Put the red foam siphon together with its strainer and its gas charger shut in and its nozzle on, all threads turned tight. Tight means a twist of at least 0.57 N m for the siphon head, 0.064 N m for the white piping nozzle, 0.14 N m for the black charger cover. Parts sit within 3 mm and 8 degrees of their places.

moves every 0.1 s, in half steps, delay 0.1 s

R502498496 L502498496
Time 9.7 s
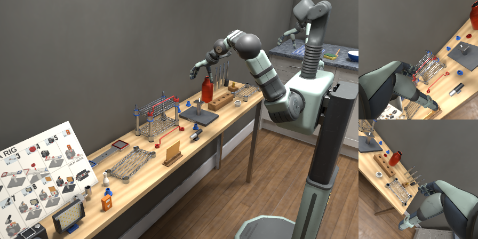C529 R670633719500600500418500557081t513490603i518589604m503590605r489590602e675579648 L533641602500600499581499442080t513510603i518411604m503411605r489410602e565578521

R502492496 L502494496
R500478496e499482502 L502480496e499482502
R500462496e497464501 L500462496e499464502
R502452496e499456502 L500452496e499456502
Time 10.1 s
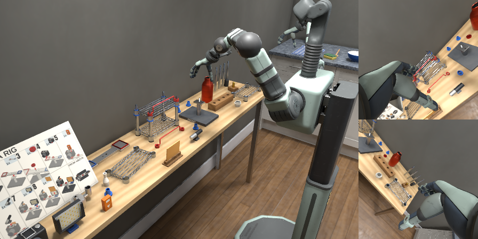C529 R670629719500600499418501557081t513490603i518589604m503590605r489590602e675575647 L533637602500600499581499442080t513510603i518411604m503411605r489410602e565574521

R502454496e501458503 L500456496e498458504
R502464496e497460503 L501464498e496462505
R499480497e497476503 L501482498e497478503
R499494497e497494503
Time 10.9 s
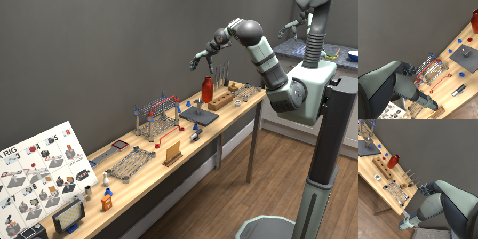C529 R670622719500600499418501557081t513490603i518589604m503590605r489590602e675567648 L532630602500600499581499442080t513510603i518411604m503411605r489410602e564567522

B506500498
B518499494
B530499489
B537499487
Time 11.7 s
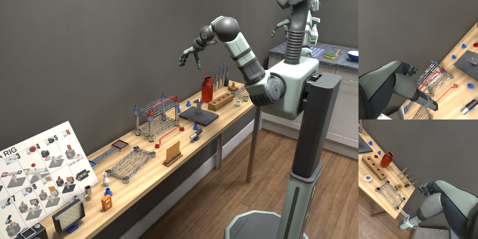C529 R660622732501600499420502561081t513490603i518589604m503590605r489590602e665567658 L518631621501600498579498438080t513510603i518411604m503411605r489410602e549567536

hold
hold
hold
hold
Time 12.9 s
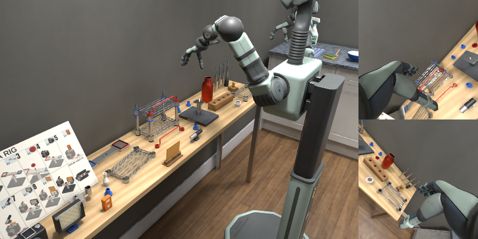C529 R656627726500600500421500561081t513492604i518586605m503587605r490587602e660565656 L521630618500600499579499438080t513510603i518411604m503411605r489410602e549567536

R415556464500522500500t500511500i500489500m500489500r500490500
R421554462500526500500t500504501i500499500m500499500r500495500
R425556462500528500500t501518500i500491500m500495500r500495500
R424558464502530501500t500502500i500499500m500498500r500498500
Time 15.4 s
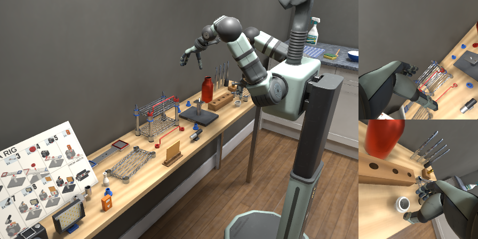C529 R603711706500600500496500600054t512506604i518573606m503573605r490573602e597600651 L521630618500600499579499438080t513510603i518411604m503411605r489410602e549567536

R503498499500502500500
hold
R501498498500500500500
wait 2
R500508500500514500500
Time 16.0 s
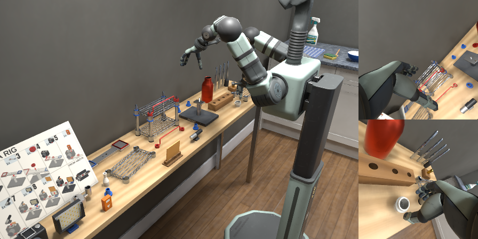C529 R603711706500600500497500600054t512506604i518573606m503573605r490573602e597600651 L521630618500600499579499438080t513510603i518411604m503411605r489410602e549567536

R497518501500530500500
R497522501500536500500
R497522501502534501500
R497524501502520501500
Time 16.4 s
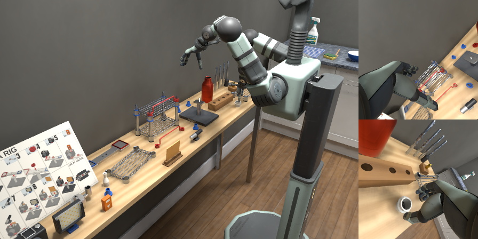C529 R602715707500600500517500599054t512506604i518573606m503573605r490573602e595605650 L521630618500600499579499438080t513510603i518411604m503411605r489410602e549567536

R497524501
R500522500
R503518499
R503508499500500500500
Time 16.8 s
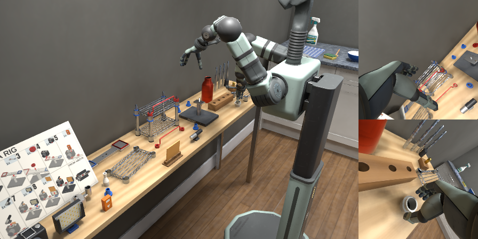C529 R602720707500600500522500597054t512506604i518573606m503573605r490573602e594609651 L521630618500600499579499438080t513510603i518411604m503411605r489410602e550567536

hold
hold
R501502498t500504500i500498500m500496500r500497500
R501506498t500505500i500496500m500495500r500495500
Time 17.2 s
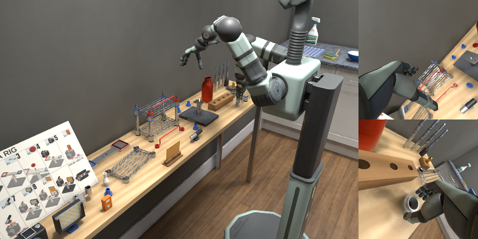C529 R602721707500600500522500597053t512507604i518572606m503572605r490573602e594610651 L521630618500600499579499438080t513510603i518411604m503411605r489410602e550567536

Rt500505500m500495500r500495500
Rt500505500i500496500m500495500r500495500
Rt500504500i500496500m500495500r500495500
Rt500504500i500495500m500495500r500495500
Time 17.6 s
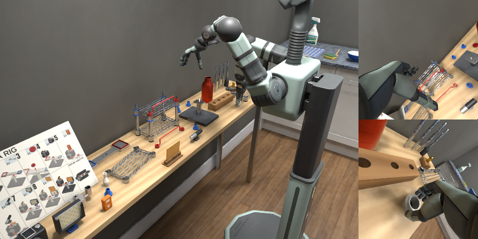C529 R602722707500600500522500597041t512513604i518567606m503565605r490566602e594611652 L521630618500600499579499438080t513510603i518411604m503411605r489410602e549567536

Rt500504500i500495500m500495500r500495500
Rt500504500i500494500m500495500r500495500
Rt500504500i500494500m500495500r500495500
Rt500499500i500494500m500499500r500495500
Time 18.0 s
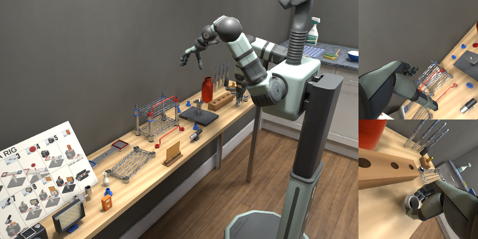C529 R602722707500600500522500597033t513515605i518562606m503561606r490561602e594610652 L521630618500600499579499438080t513510603i518411604m503411605r489410602e549567536

R503496499t500503499i500498499m500499499r500495500
R503490499t501511498i500495499m500498499
R503466499t501518496i500493498m500496498
R501440498t501513498i500494499m500496499
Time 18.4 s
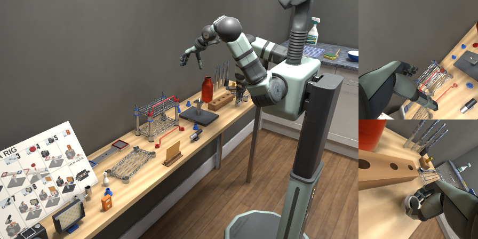C529 R602719707500600500522500597031t513517604i518560606m503560605r490555602e594608651 L521630618500600499579499438080t513510603i518411604m503411605r489410602e549567536

R501426498i499492498m500495499r500499500
R500420500e523432486
R495410502e535424489
R490402502
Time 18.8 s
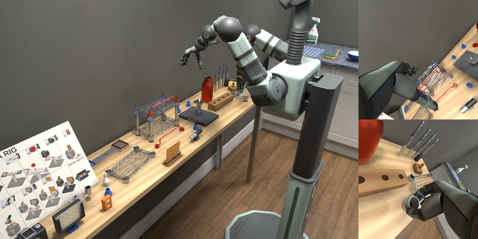C529 R601704707500600500522500597031t513517604i517560605m503560605r490554602e597597648 L521630618500600499579499438080t513510603i518411604m503411605r489410602e550567536

R488398503498496499500
R482396506500492500500
R472400510500490500500
R459408515500488500500
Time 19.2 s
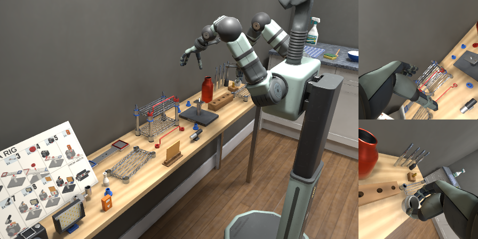C529 R596680709500600500518500598031t513516604i517560605m503560605r490554602e607578640 L521630618500600499579499438080t513510603i518411604m503411605r489410602e549567536

R440424524500486500500
R424444531500484500500
R412468534500484500500
R405486536500486500500
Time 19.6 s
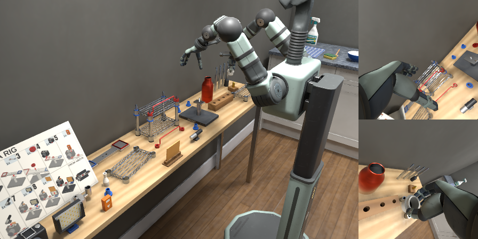C529 R581668716500600500507500600031t513516604i517560605m503560605r490554602e608577639 L521630618500600499579499438080t513510603i518411604m503411605r489410602e549567536

R404496537500486500500
R406498536499484502500t501514498
R414502533499484502500t501515497
R425510529501486503500t501516496i500491498
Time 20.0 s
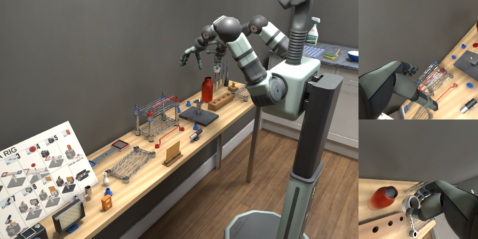C529 R560668724501600499495501600031t513517605i517560605m503560605r490554602e602587646 L520630618500600499579499438080t513510603i518411604m503411605r489410602e549567536

R454530517502488501500m501495498
R482542506502490501500
R498530499i500490498m500494498
Rt500513498i500492499m500495499
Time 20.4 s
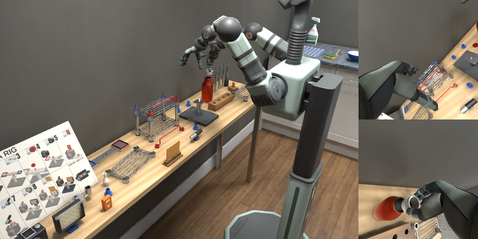C529 R554675727501600500489500599030t513517604i518560605m504560605r490554602e599594650 L520630618500600499579499438080t513510603i518411604m503411605r489410602e550567536

hold
R503498499t500511498
R501500498t501512498
R496512500i499493498
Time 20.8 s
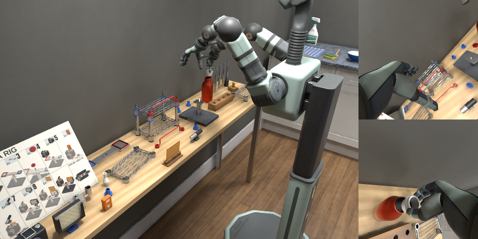C529 R554675727500600500489500599031t512517605i518560606m503560605r490554602e599595650 L521630618500600499579499438080t513510603i518411604m503411605r489410602e550567536

R491520501
R494514499
R499504497
hold
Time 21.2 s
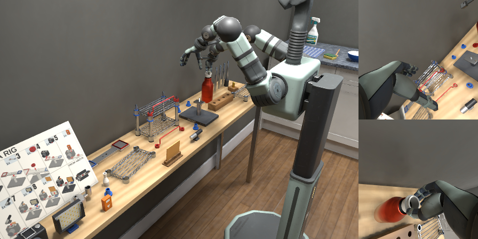C529 R552678727500600500489500599031t512517605i517560605m503560605r490554602e598598651 L520630618500600499579499438080t513510603i518411604m503411605r489410602e549567536

R503498497
hold
hold
R503502499
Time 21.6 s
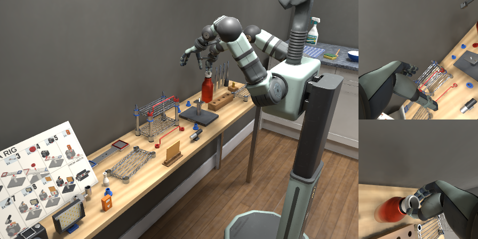C529 R552678727500600500489500599031t512517605i517560605m503560605r490554602e598598651 L521630618500600499579499438080t513510603i518411604m503411605r489410602e550567536

R504504502
R504508502
R503510499
R503510499
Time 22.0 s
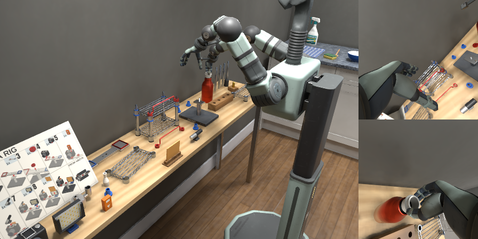C529 R552680727500600500489500599031t512517605i517560605m503560605r490554602e598599651 L521630618500600499579499438080t513510603i518411604m503411605r489410602e549567536

R503508499
R503508499
R502510496
R502510496
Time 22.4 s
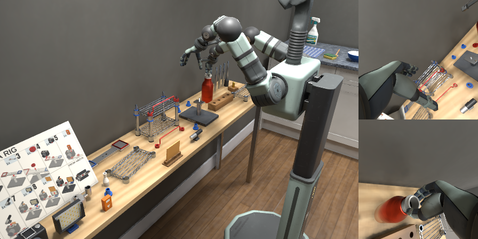C529 R552682727500600500489500599031t512517605i517560605m503560605r490554602e598600652 L521630618500600499579499438080t513510603i518411604m503411605r489410602e549567536

R503510499
R503510499
R503510499
R503506499
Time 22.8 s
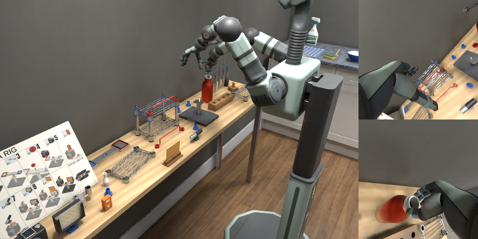C529 R552685727500600500489500599031t512517605i517560605m503560605r490554602e597602652 L521630618500600499579499438080t513510603i518411604m503411605r489410602e550567536

hold
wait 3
R503498497
hold
hold
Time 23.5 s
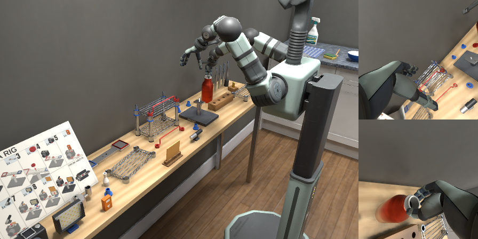C529 R552685727500600500489500599031t512517605i517560605m503560605r490554602e597602652 L521630618500600499579499438080t513510603i518411604m503411605r489410602e550567536

hold
Rt501506499i500496499m500498499
R503496497t499500500i500499500m500499500
Rt500499500i500501500m500501500r500501500
hold
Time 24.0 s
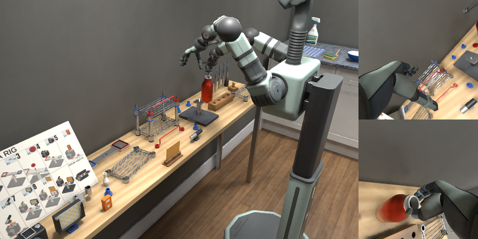C529 R552685727500600500489500599033t512515605i518561605m503560605r490554602e597602652 L521630618500600499579499438080t513510603i518411604m503411605r489410602e550567536

R503500499t500499500i500501500m500501500r500502500
Ri500501500m500501500r500502500
R503502499t500495500i500505500m500505500r500506500
R502504496t500493500i500508500m500509500r500511500
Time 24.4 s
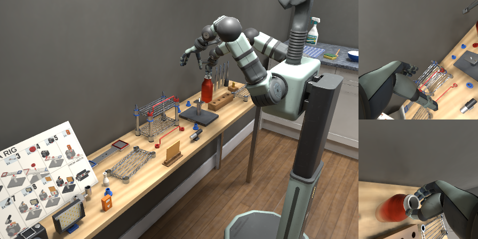C529 R553685727500600500489500599037t512514605i518563605m503563606r490558602e597602652 L521630618500600499579499438080t513510603i518411604m503411605r489410602e550567536

R502510496t500491500i500510500m500511500r500512500
R501518498i500508500m500508500r500513500
R501518498r500509500
R501512498t500503500i500498500m500497500r500497500
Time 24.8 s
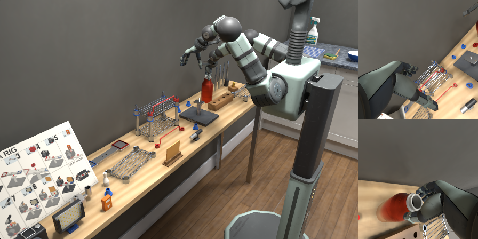C529 R552689727500600500489500599056t512505605i518574606m503573606r490573602e596604653 L521630618500600499579499438080t513510603i518411604m503411605r489410602e550567536

R501506498t500505500i500496500m500495500r500495500
R503504497i500496500m500495500
Rt500504500i500496500m500495500r500495500
Rt500504500i500495500m500494500r500495500
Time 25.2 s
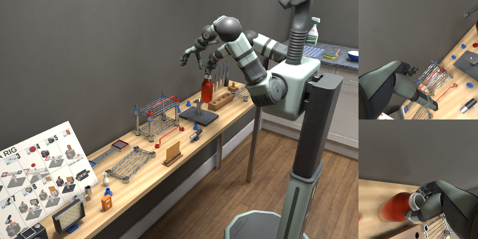C529 R552690727500600500489500599047t512510605i518570606m503568606r490568602e596605653 L521630618500600499579499438080t513510603i518411604m503411605r489410602e549567536

Ri500495500m500494500r500495500
Rt500504500i500495500m500500499r500495500
Ri500498499m500498499r500497500
Rt501512498i500495499m500496499
Rt502519496i500490498m500493498
Rt502519496
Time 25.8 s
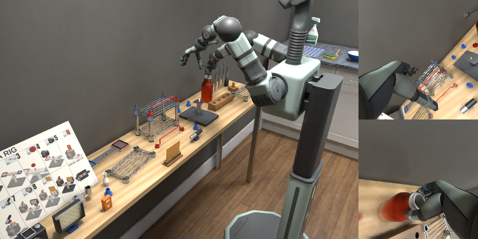C529 R552690727500600500489500599040t513513605i518567605m503566605r490561602e596605653 L521630618500600499579499438080t513510603i518411604m503411605r489410602e550567536

R501496498t501520496i499487498m501490498r500499500
R501488498r500498500
R501466498
R503440497
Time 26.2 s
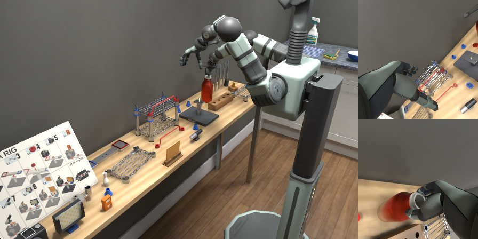C529 R552689727500600500489500599039t513514605i518566605m503565605r490559602e597604653 L521630618500600499579499438080t513510603i518411604m503411605r489410602e550567536

R505426493
R511430485
R522452464
R532478444e504456456
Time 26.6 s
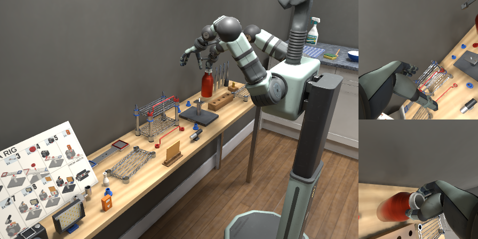C529 R553676725500600500489500599039t513514605i518566605m503565606r490559602e599593648 L521630618500600499579499438080t513510603i518411604m503411605r489410602e550567536

R537494433
R540494432e511460463
R540496432e521458476
R540496432e527460488
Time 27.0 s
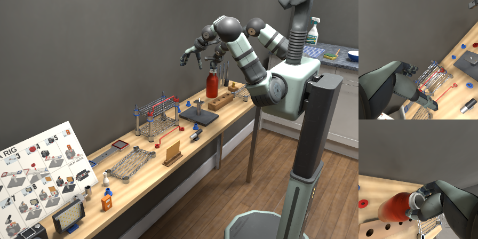C529 R561675711500600500489500599039t513514605i518566605m503565606r490559602e602583639 L520630618500600499579499438080t513510603i518411604m503411605r489410602e550567536

R539496434e531462494
R539496434e527468488
R539496434e521472481
R538496431e521474485
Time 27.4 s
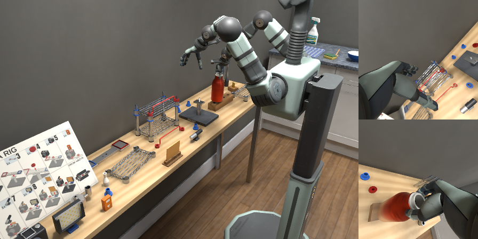C529 R567675699500600500489500599039t513514605i518566605m503565606r490559602e607577637 L521630618500600499579499438080t513510603i518411604m503411605r489410602e549567536

R538496431e520476483
R539500434e519480486
R532508444e512492498
R524520458e498504506
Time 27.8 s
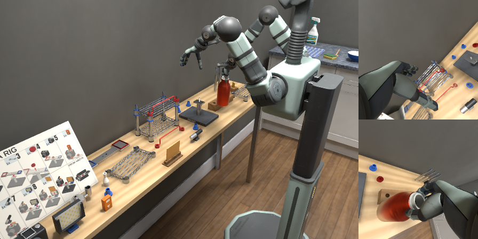C529 R576676683500600500489500599039t513514605i518566605m503565606r490559602e612570633 L521630618500600499579499438080t513510603i518411604m503411605r489410602e549567536

R514534478
R506542492
R501544498
R500540500
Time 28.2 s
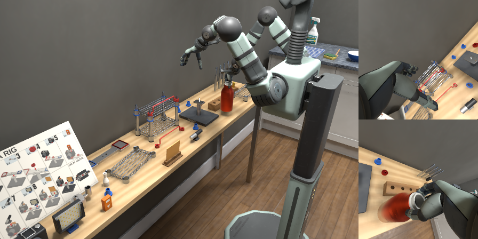C529 R578682679500600500489500599039t513514605i518566605m503565606r490559602e609573634 L521630618500600499579499438080t513510603i518411604m503411605r489410602e549567536

R503530499
R504518500e490520519
R503506499e497512518
hold
